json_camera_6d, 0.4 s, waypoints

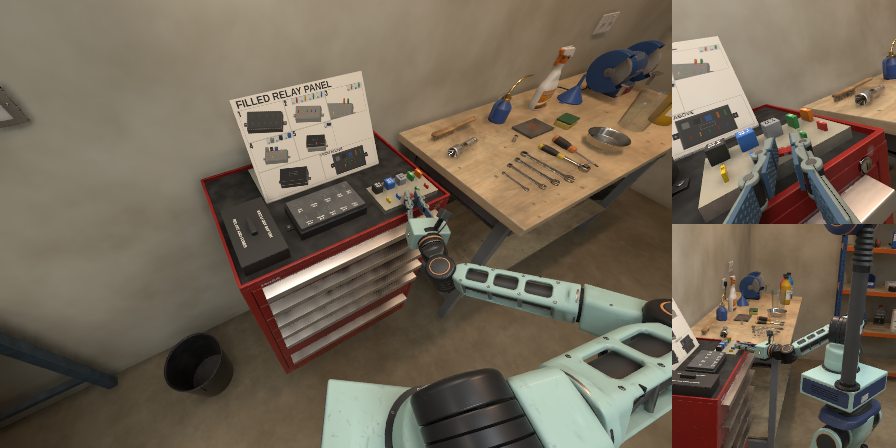R 231 -81 833, -5 -70 72, 100 -4 3, 18. Camera 608, 0 -65 -76
{"arm": {"position": [0.231, -0.081, 0.833], "rotation": [-0.004, -0.716, -0.698, 0.999, -0.035, 0.031], "gripper": 0.018}}

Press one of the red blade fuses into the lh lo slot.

{"arm": {"position": [0.230, -0.092, 0.821], "rotation": [-0.004, -0.719, -0.695, 0.999, -0.035, 0.031], "gripper": 0.000}}
